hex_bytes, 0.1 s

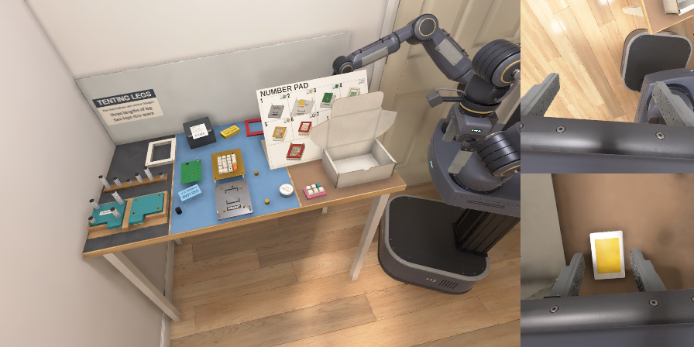R 226 709 1044, -27 96 -5, -19 0 98, 54. L 431 480 501, 0 100 0, 33 0 94, 110. Base. Camera 1590, -7 71 70, 100 10 0

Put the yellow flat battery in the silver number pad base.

7F37FF8228027F77FE833800800800800800800000800800800
